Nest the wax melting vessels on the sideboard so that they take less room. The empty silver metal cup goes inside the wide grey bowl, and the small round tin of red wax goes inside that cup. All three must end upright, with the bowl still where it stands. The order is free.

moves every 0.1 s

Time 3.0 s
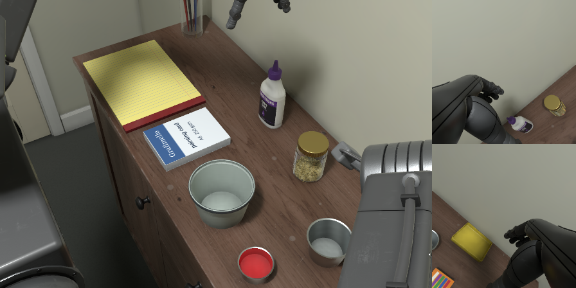C547 R560623327500600500587500550081t513490603i518589604m503590605r489590602l476588586e506573247 L517602413500600500413500450081t513510603i518411604m503410605r489410602l476412586e430574435

R499499500 L499499500
hold
Li501500500r500509501l500502501
L498500500m501500500r500536496l502520506
Li502500500m502500500r502554473l505545497
Lr502546457l506552474
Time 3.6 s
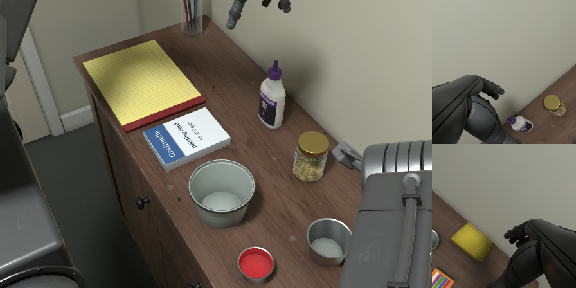C547 R561623327500600500587500550081t513490603i518589604m503590605r489590602l476588586e506573247 L517602413500600500413500450081t513510603i519411604m504410605r489444598l478432591e430574435

Lr502522461l504535460
Lr501504479
Ll500501486
Li500501500r500500495l500499495
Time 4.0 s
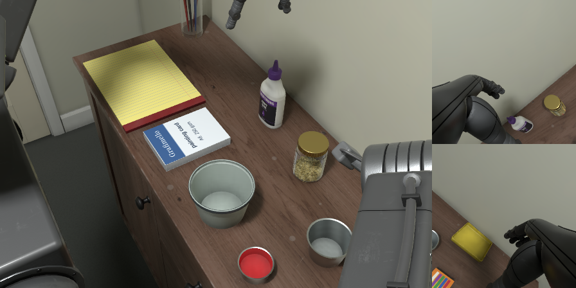C547 R561623327500600500587500550081t513490603i518589604m503590605r489590602l476588586e506573247 L517602413500600500413500450081t513511603i520411604m505410605r492467559l482468552e430574436

L498505495500502499500t500494501i500509501m500506500
L497513487501506499500t500489501i500514501m500512500e496497499
L496526476501511498500t500489501i500514501m500512500e497503503
L495537466501516497500t500487500i500512500m500512500
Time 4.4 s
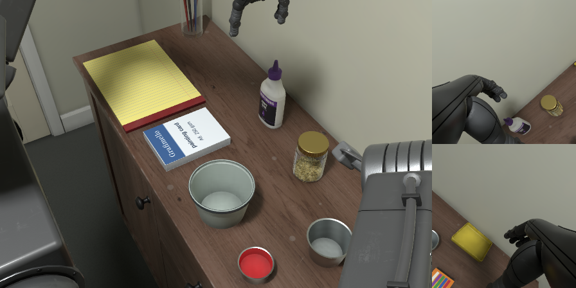C547 R561623327500600500587500550081t513490603i518589604m503590605r489590602l476588586e506573247 L517606410501600501411501454066t513501604i520424605m505420605r491467555l482467550e429574436

L494546459501519496500t500488500i500511500m500512500
L493551455501521495500t500487500i500511500m500512500
L492553454501522495500t500487500i500512500m500512500
L492553452500523495500t500489500i500505500m500512500e514516506
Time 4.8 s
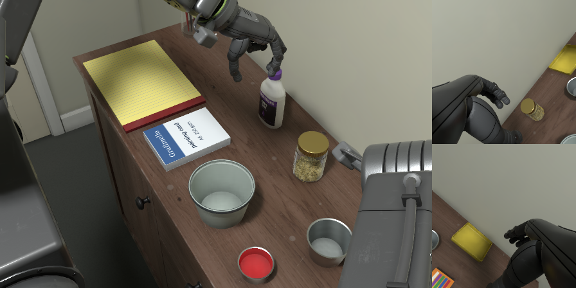C547 R561623327500600500587500550081t513490603i518589604m503590605r489590602l476588586e506573247 L516621397506600502403506475039t513487605i520437606m505434605r491467555l482467550e431579438

L492553452500523495500t500491500i500506500m500505500e517516504
L492553452500523495500t500497500m500505500
L492554452499523495500t500497500
L492554453499522495500t500494499i500504499m500505499
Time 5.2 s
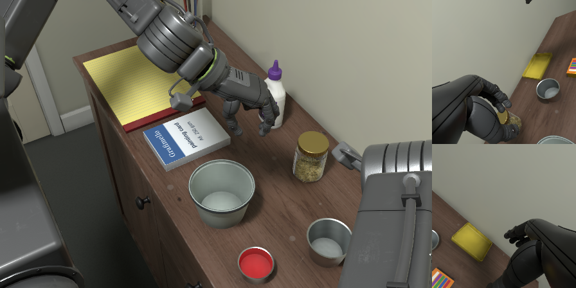C547 R560623327500600500587500550081t513490603i518589604m503590605r489590602l476588586e506573247 L514638382511599501401511499025t513480605i520443606m505442605r491467555l482467550e437584439

L492554453499522495500t500498500i500501500m500501500
L492555454498523495500e533535497
L493557458498523496500i500499500e532540497
L494561464498522496500i500499500e529547498
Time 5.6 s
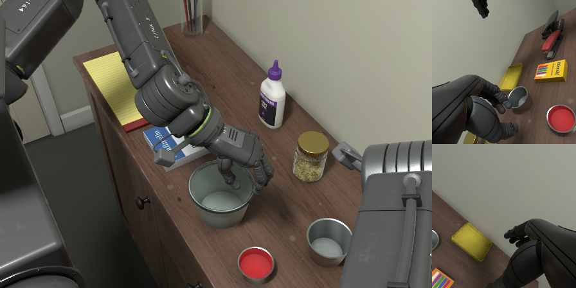C547 R561623327500600500587500550081t513490603i518589604m503590605r489590602l476588586e506573247 L512655367516599497404516523021t513477605i520444605m505443605r491467555l482467550e448594438

L495564472498521497500t500501500e524552499
L496566479499519497500e519554500
L497560487499516498500e512549501
L498550493499513499500e507539501
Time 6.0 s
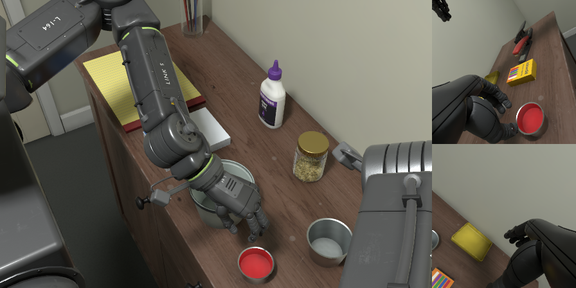C547 R561623327500600500587500550081t513490603i518589604m503590605r489590602l476588586e506573247 L511676359517598492412519543022t513478605i520443605m505443605r491467555l482467550e455610438

L498534498499509499500
L498519500
hold
hold
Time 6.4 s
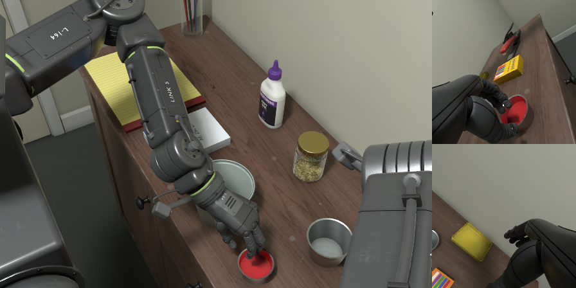C547 R561623327500600500587500550081t513490603i518589604m503590605r489590602l476588586e506572247 L511684359517598490415520549022t513478605i520443605m505443605r491467555l482467550e455616438

hold
L499500500
L499501500t500496500i500504500m500504500
L500506500t500495500i500505500m500505500
L500511500t500495500i500505500m500505500
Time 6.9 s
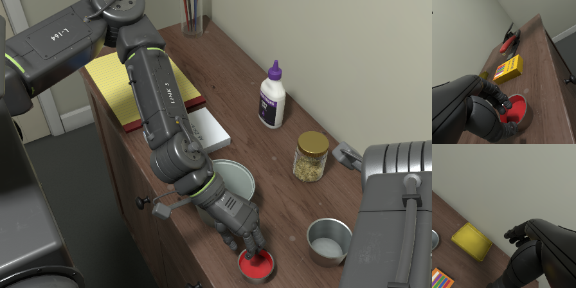C547 R561623327500600500587500550081t513490603i518589604m503590605r489590602l476588586e506572247 L511685359517598490415520549017t513476605i520446606m505446605r491467555l482467550e455617438

L500516500t500495500i500506500m500505500
L499517500501500500500t500495500i500506500m500505500
L499513500i500506500m500505500
L499509500t500495500i500506500m500506500
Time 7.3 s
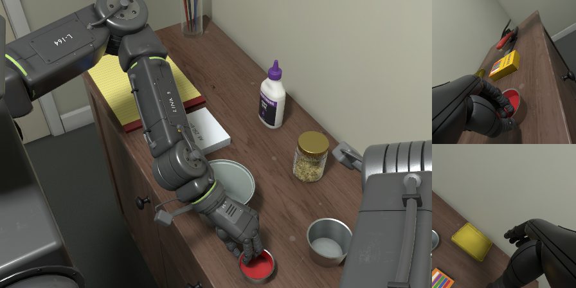C547 R561623327500600500587500550081t513490603i518589604m503590605r489590602l476588586e506572247 L511690359517598490415519550005t513470605i520453606m505452606r491467555l482467550e456622438

Lt500495500i500506500m500506500
Lt500495500i500504500
Lt500495498i499504498m500502498
Lt501487495i498506497m499505496r500499498l501500498
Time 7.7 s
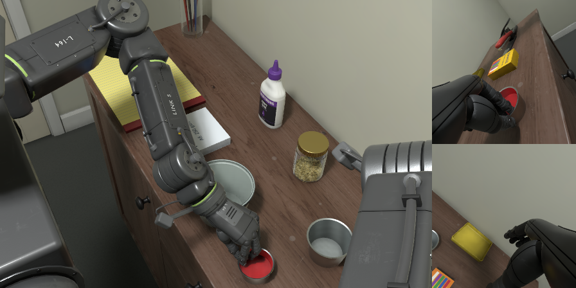C547 R561623327500600500587500550081t513490603i518589604m503590605r489590602l476588586e506572247 L511691359517598491415519550001t513469605i520456606m505455606r491467555l482467550e456622438

Lt502481491i497509496m499507495r500500497
hold
Li498509496m500509495r500500498l501500498
Li498510496m500509496r500500498
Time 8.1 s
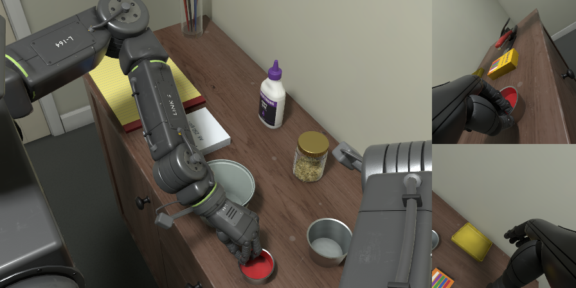C547 R561623327500600500587500550081t513490603i518589604m503590605r489590602l476588586e506572247 L511691359517598491415519550000t512467604i519456606m505455605r492467553l482467548e456623438

L498499501r500500498l500500498
hold
Li498509496r500500498l500500498
L498499500
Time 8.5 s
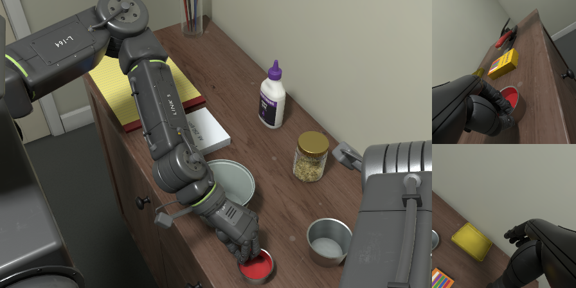C547 R561623327500600500587500550081t513490603i518589604m503590605r489590602l476588586e506572247 L511691359517598491415519550000t512467604i520457605m506456605r492467551l482467546e456623438

hold
Lt503482493i498508497r500499498l500499498
hold
L501493501499500499500
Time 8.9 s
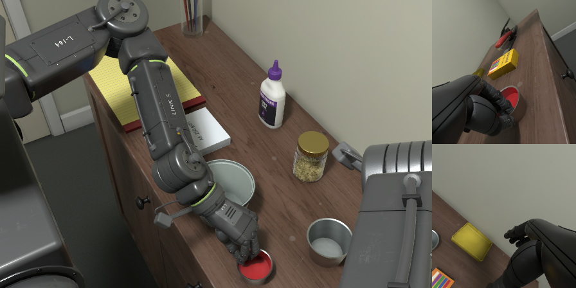C547 R561623327500600500587500550081t513490603i518589604m503590605r489590602l476588586e506572247 L511691359517598491415519550000t513468604i520457605m506456605r492466548l482466543e456623438

L504483502
L515470505499502498500e500470500
L528461508499504498500m498509495r500499499l500499499e504454494
L542459511499507499500
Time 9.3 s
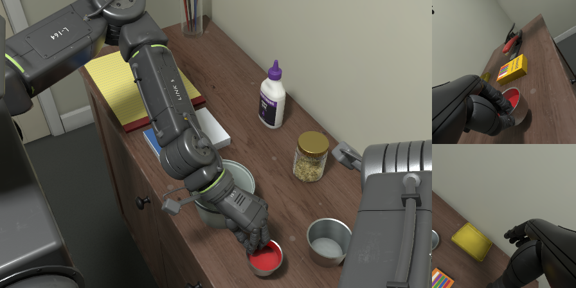C547 R561623327500600500587500550081t513490603i518589604m503590605r489590602l476588586e506573247 L517682360518598489417521551000t513467604i520457606m506455605r492465548l482465543e456616438

L551460514499508499500
L558469515499509499500
L562480517499509499500
L558490517499507498500
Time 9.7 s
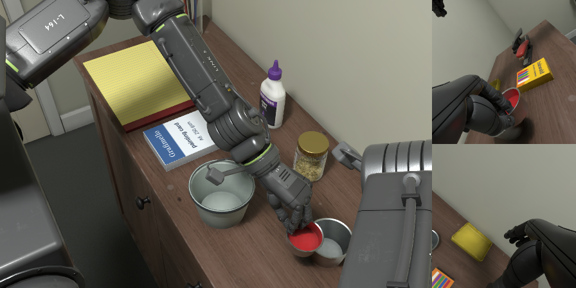C547 R561623327500600500587500550081t513490603i518589604m503590605r489590602l476588586e506573247 L535674365516598486422521559000t513467604i520457606m506455605r492465547l482465542e461596427

L549495515500506498500
L532498510500504498500e519490465
L516499506e511498481
L505500503e505503495
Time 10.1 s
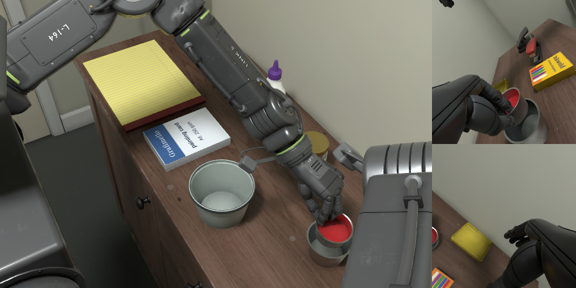C547 R561623326500600500587500550081t513490603i518589604m503590605r489590602l476588586e506572247 L546673368517597485426523563000t513467604i520457606m506455605r492465547l482465542e469589413

Le502502498
hold
hold
hold
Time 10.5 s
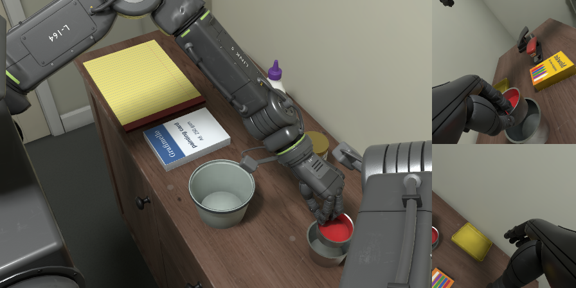C547 R561623326500600500587500550081t513490603i518589604m503590605r489590602l476588586e506573247 L546674368518597485426523563000t513467604i520457606m506455605r492465547l482465542e469590413

L500504499504500505500e508494479
L501509499508500510500e512493469
L502513498512500514500e515497465
L502515499513500515500e515505471
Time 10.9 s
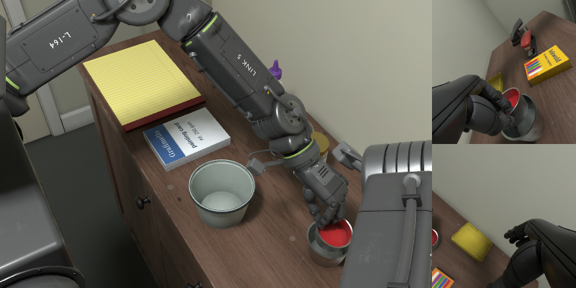C547 R561623326500600500587500550081t513490603i518589604m503590605r489590602l476588586e506573247 L546677368508599493424510565000t513467604i520457606m506455605r492465547l482465542e472588406

L502517500514500515500e515512476
L502519501513499515500e515516478
L502519502511499512500e513517482
L501517501508499508500e511516486
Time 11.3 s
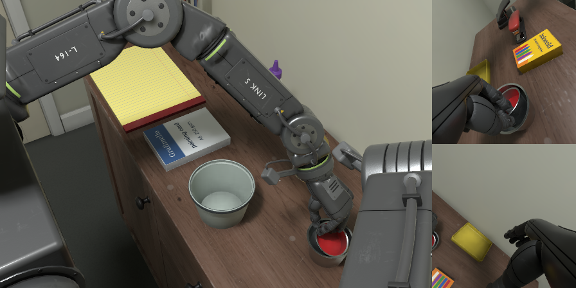C547 R561623327500600500587500550081t513490603i518589604m503590605r489590602l476588586e506572247 L547683368492600506424490564000t513467604i520457606m506455605r492465547l482465542e476592399

L500511501505499504500e506511493
L499506500
Lt504482493r499499500
hold
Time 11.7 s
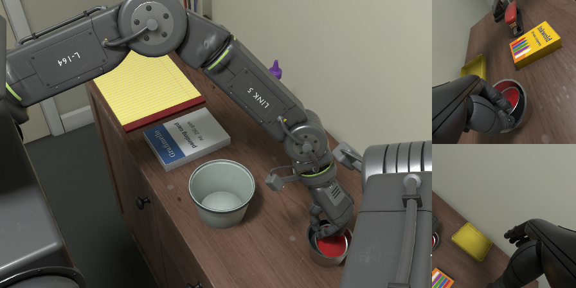C547 R561623326500600500587500550081t513490603i518589604m503590605r489590602l476588586e506572247 L547685368489599509424486564000t513467604i520457606m506455605r492465547l482465542e477595398

hold
hold
L499500500501500501500t502491497i498504499m499505498
Lt499500500i500501500m500500501
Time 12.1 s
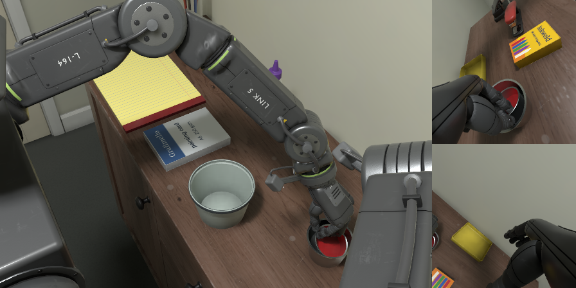C547 R561623326500600500587500550081t513490603i518589604m503590605r489590602l476588586e506572247 L547685368489599509424486564000t513468604i520457606m505455606r491464547l482465542e477595397

Lt500501500i500499500m500499500e501504501
L499499500499500499500t500502500i501498500m500498500
L500498499498500497500t500502500i501494501m500498499
L501496499496500495500t501502500i500496500m500497500e497505514
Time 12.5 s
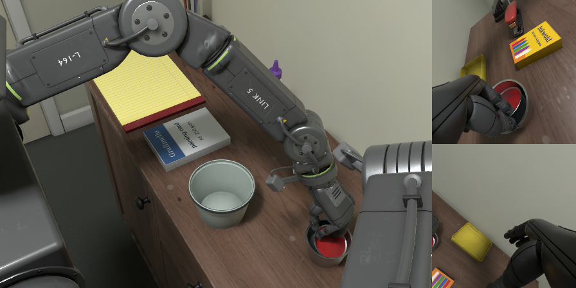C547 R561623327500600500587500550081t513490603i518589604m503590605r489590602l476588586e506572247 L547685368490599509424487564003t513470605i520457606m505453606r491464547l482465542e477595398

L501492499494500492500t500509500i501487500m500492500r500502502l501502502e494505523
L499489500491500489500t500511499i500487500m500490500r501502503l501502505e490506533
L493488504489500487500t500512499r500501505l500501503e484506543
L487489508487501485500i500494499m500496500r500500504l499499504e480509549
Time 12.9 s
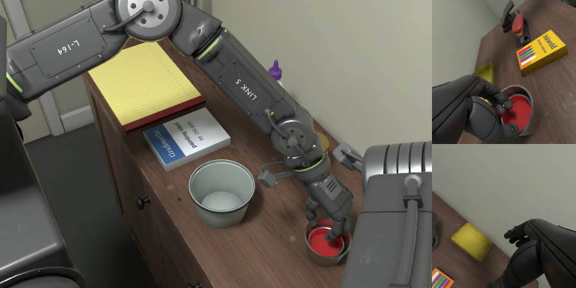C547 R561623326500600500587500550081t513490603i518589604m503590605r489590602l476588586e506572247 L547682368502600500423501564024t513481604i520444606m506444605r492466551l482467546e475596407

L485492510487501486500t500504500r500500502l500500503e478512548
L486495509489500487500t500498501r500500502l501501503e480516542
Lt500495501r500500502l501501502
L494499503496500496500
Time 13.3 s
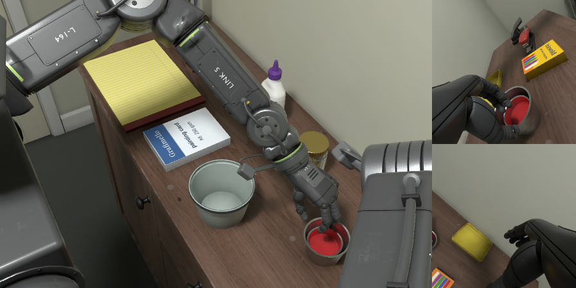C547 R561623327500600500587500550081t513490603i518589604m503590605r489590602l476588586e506573247 L544681370514598489425518563025t513480605i520443605m506443606r492466554l482467549e468599420

Lr500500502l500500501
hold
hold
hold
L497504501t499494500i500505500m500506500
